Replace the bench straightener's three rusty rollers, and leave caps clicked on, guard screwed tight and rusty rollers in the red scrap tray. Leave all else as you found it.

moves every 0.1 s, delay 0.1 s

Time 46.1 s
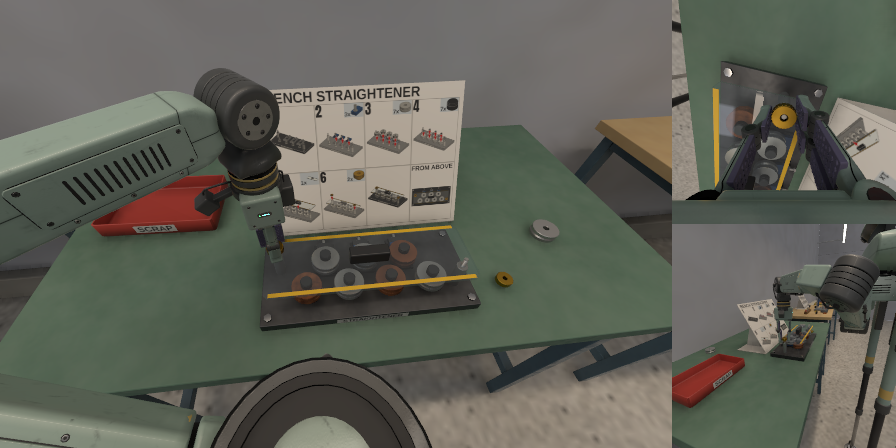C549 R473596321499600500468500595029e415539251 E493549

hold
R502500499500501499510
R503499499500506499500
R502499499500525499500
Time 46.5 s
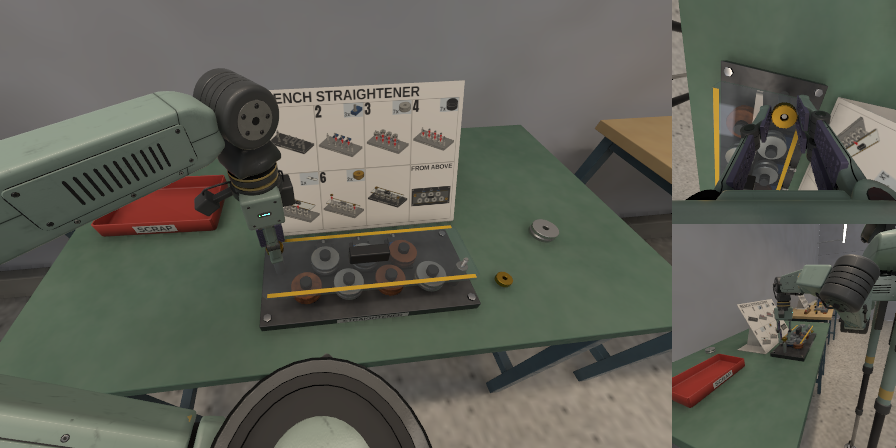C549 R473596320500600500470500596036e415540251 E493549

R501500500500546500500
R500501500500557500500e490533515
R500501500500558500500e493528514
R500500500500558500500e497514507
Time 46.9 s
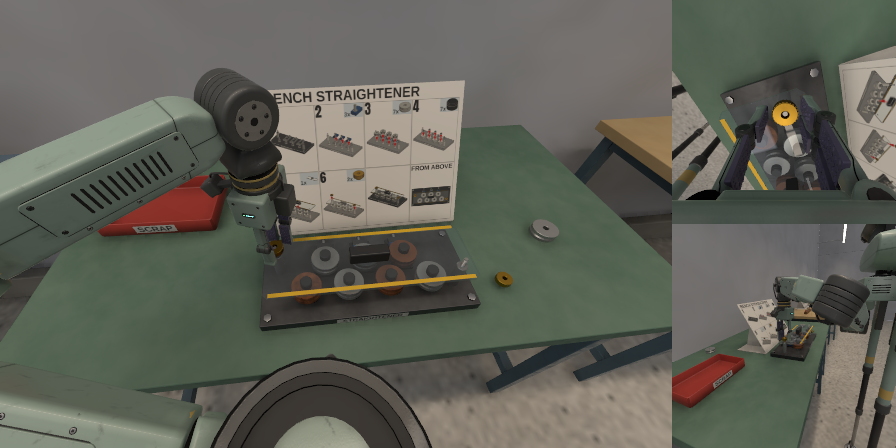C549 R473596320500600500540500592039e412551256 E493549

R500500500500560501500e500502503
R500500500500558501500e500501502
R500500500500560500500e500500500
R499500500500559500500e500502500
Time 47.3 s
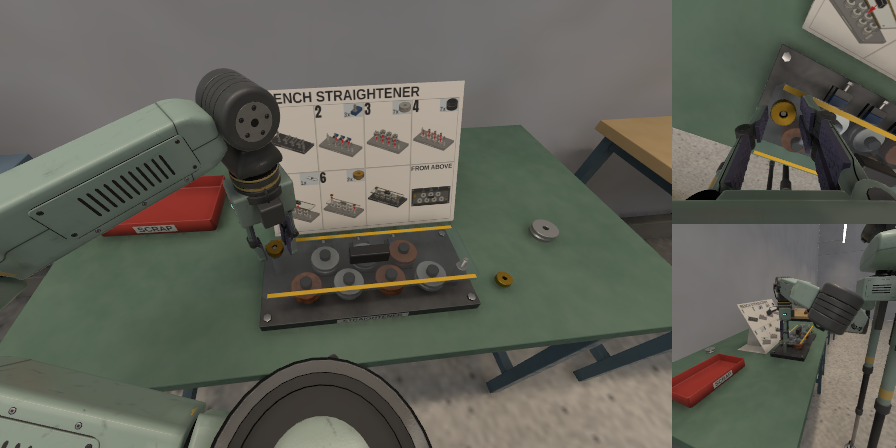C549 R473596320500600500591500541039e411552257 E493549

R499500500500559500500e500500499
R500500500500558500500e501496498
R500500500500558500500e501498500
R500500500500559500500e500500500
